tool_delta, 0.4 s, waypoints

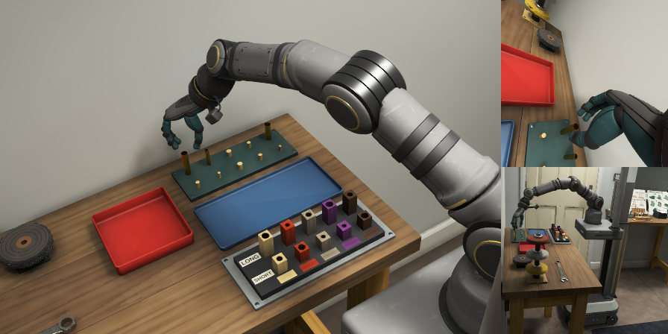R -187 750 919, 0 100 -1, -96 1 29, 28, tips 12 19 104, 20 59 106, 5 60 105. Base. Camera 1673, -6 67 74, 100 8 0

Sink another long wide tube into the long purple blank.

R489514519499499508501t500499500i500500500m500500500 B500500500
